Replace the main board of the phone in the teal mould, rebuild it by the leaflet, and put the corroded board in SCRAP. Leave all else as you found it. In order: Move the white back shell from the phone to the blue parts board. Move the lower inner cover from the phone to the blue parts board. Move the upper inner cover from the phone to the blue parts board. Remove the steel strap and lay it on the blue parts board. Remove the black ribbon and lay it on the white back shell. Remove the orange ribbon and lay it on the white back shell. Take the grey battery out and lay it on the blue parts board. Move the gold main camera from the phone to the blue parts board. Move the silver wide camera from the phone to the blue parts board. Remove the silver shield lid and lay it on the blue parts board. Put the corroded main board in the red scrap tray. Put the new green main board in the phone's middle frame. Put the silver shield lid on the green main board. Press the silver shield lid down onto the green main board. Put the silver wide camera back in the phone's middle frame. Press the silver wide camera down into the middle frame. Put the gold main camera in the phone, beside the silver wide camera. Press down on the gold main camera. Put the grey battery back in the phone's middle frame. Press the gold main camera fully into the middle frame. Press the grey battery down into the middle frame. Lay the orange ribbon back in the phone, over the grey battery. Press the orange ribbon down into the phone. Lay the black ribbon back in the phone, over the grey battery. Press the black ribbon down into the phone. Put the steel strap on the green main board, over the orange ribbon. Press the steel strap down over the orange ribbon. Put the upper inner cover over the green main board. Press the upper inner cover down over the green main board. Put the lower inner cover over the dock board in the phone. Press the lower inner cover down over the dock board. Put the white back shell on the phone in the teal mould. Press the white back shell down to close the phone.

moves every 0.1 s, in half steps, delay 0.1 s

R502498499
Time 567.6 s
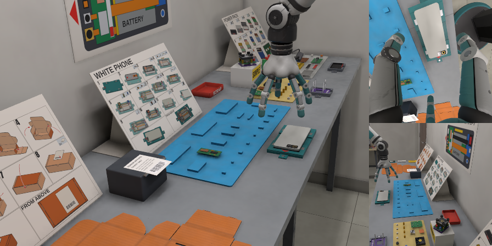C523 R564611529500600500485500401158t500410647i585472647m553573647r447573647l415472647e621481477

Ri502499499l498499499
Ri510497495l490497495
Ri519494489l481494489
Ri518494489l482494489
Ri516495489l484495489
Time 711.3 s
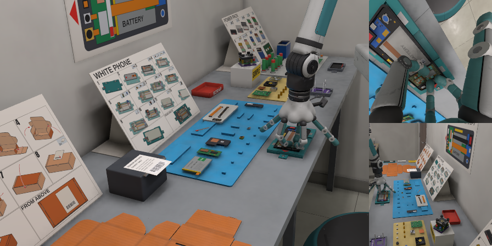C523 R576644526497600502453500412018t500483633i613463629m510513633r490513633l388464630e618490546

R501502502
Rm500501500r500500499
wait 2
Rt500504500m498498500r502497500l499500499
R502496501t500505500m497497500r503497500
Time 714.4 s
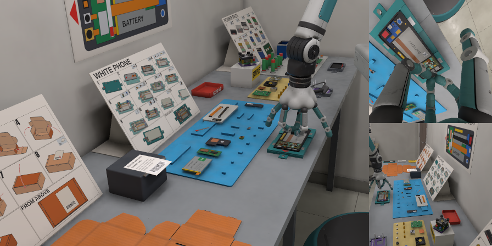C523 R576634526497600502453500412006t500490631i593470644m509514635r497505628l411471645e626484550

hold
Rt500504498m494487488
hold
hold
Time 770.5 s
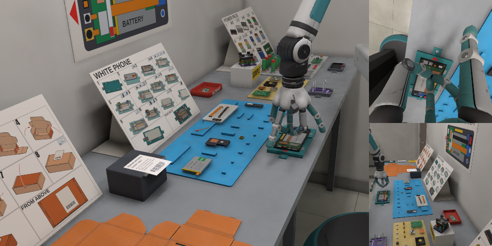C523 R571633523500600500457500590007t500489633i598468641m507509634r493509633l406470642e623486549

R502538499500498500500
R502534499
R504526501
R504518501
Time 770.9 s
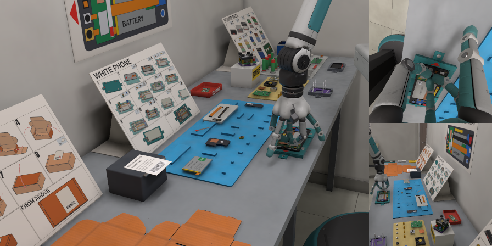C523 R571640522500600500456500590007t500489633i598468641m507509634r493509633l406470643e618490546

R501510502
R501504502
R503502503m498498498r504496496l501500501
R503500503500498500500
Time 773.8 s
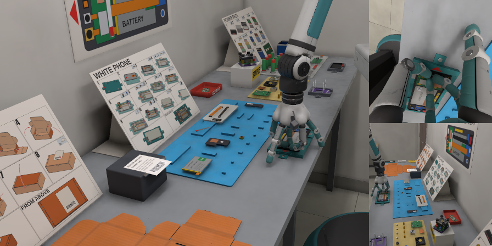C523 R571644522500600500456500590009t500489633i600467640m507510633r492511633l406470643e616492545

Rt500497500i499500501m503504501r498503500
Ri500499500
Ri500499500m502503501r500501500
R501498502i501500500m502502501r501499500
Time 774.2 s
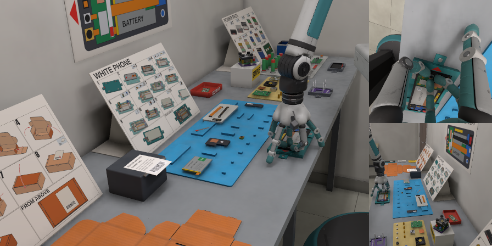C523 R571644522500600500456500590015t500485633i599467640m509513633r490513633l406470643e616492545

hold
hold
R502494501m501501501
R502492501
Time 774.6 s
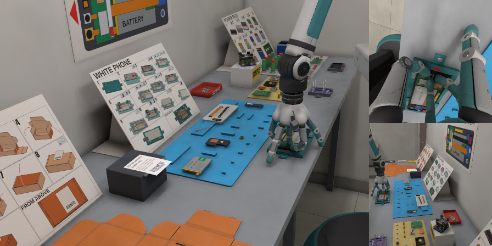C523 R571644522500600500456500590016t500485633i599468641m511514633r491512633l406470643e616492545

R503490503i505498496m499499500l494498496
Ri509497493m498498499l488496493
R502496501i507498494l486495490
Ri511497491m499498499l489496491
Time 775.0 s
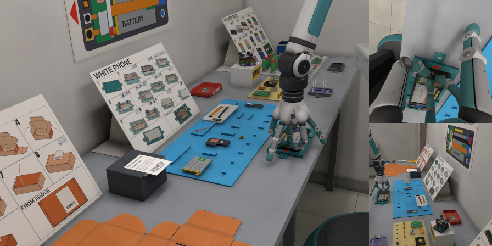C523 R571643522500600500456500590015t500485632i602466638m510514634r491512633l397467638e617491546

Rl496498496
Ri508497493r500500499l497499497
Rt500503500i506498495m497497499r503497499l493498494
Rt500505500m497496499r503496499
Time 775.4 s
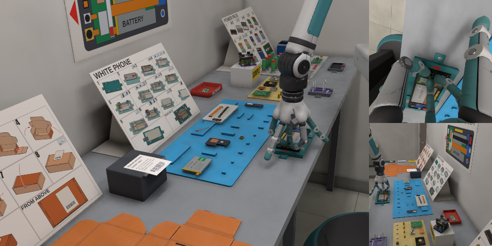C523 R571643522500600500456500590014t500485632i610464632m509512633r491512633l394465635e617492546

Rt500505500m497496500r503496500
Rt500505500m497496500r503496500
Rt500505500m497496500r503496500
Rt500505500m496495500r504496500
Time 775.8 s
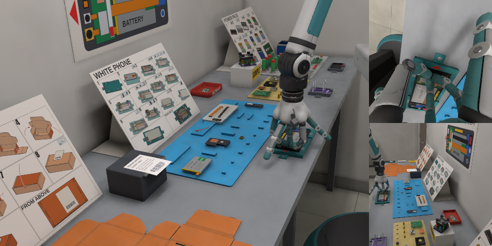C523 R571643522500600500456500590004t500491633i613463629m507508633r493508633l387463629e617492546

R501500502t500502500m496496501r504497501
R501506502500502500500t500506496i498501502m495495495r505495495l501500501
R501508502t500504497i494502505m496497496r504497496l507502506
R503510503
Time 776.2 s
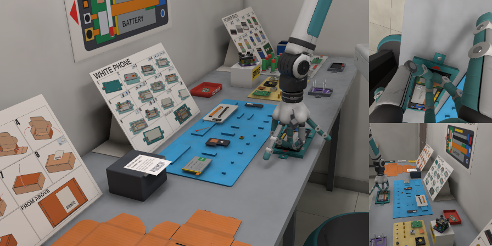C523 R571643522500600500457500590000t500494633i612464630m506505634r493505634l388463630e616492545

R503510503t500503498i494502505
R503510503i494502505l504501503
R504510501i494502504l503501502
R504514501t500510492i497501502m492492493r509493493
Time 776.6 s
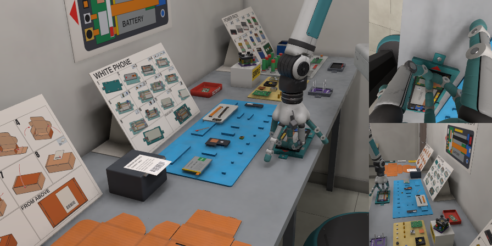C523 R571644522500600500457500590000t500494632i604466636m506505633r493505633l395465636e615492545

Rt500517484i497501502m488487485r513487485l504501503
R504514501t500521479i494502504m485483481r515484481l506502504
Rl506502504
Ri493502504l506502504
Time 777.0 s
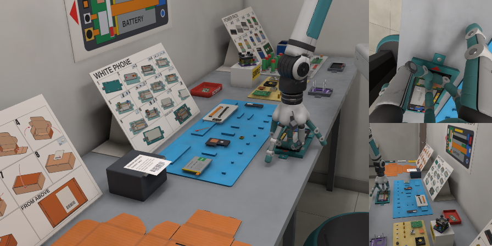C523 R571644522500600500457500590000t500496631i599468640m506505632r493504631l400467639e615493545

Ri494502503l506502504
R504504501t500516483i498501501m487486484r513487484l503501502
R504492501t500505492i508498495m493495492r507495492l494498496
R503470503t500492499i513496492m501505499r499506499l485495489
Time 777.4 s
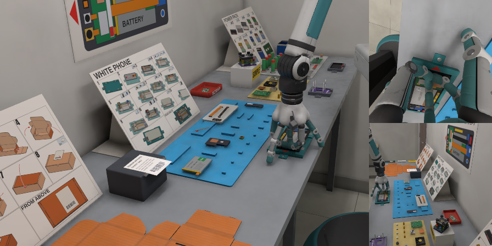C523 R571644522500600500457500590000t500496631i594470643m506505632r493504632l405469643e615493545

R498446506t500487501i513496491m504510501r496510501l484495488
R479444521499504502500i512496491m504509502
R448458543499506502500i509497493l494498495
R423474563500508500500r499503501
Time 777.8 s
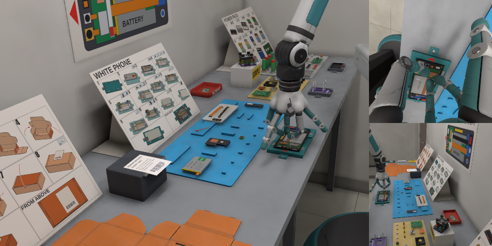C523 R568634525499600500458500591016t500484632i609465632m509513632r490512632l389464631e620488549

R410488574500508500500
R410498574499508502500
R417500570499508502500
R433502558501508502500
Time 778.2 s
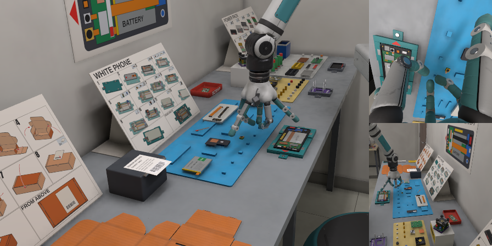C523 R548633541499600499464500593018t500483632i612464631m510514633r490514633l387463629e613491557

R455510541501506502500i502499498
R475512522
R491506508
Ri500500499
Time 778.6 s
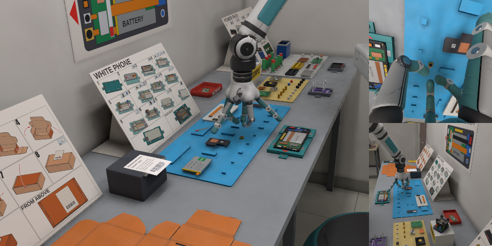C523 R539635548499600500467500594018t500483632i613463629m510514633r490514633l387463629e607495561

hold
hold
hold
Ri500500501
hold
